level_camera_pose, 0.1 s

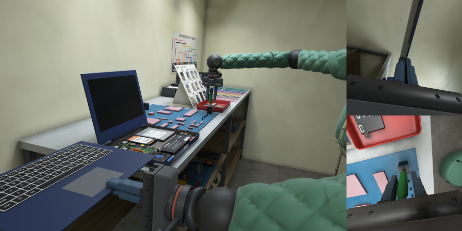R 236 245 1512, 0 100 0, 93 0 -37, 31. L -99 254 456, -93 0 37, 0 -100 0, 3. Base. Camera 343, 1 23 97, 100 -6 0
R559561628500600500593500463031 L475564364407500537500400500003 B500500500

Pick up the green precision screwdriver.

R559561628500600500593500463000 L475563364407499537501400500000
